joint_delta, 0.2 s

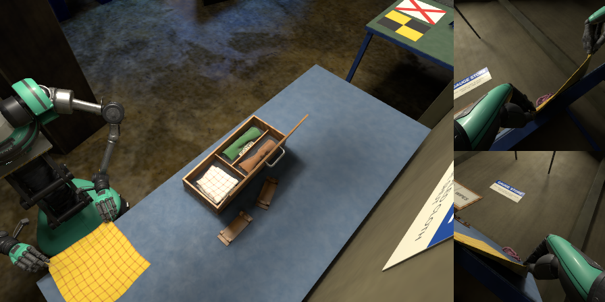R joints 75 60 -116 113 -68 -61 137, 530 -142 874, 82 30 -49, 46 16 87, 0, tips 10 44 124, 18 48 125, 3 53 128, -12 44 121, -28 49 109. L joints 73 49 -122 104 -70 -70 141, 521 118 824, 83 -31 -47, -44 17 -88, 0, tips 15 -42 125, 21 -53 126, 4 -49 126, -13 -47 122, -27 -49 109. Torso joints 238. Base. Camera 1222 122 2069, -38 42 -82, 72 70 2

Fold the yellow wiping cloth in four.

R500500500501501500499500t508520491i501487495m502489495r500500500l500501500 L501501500502501501499500t502476490i499512495m501507496r500500500l500500500
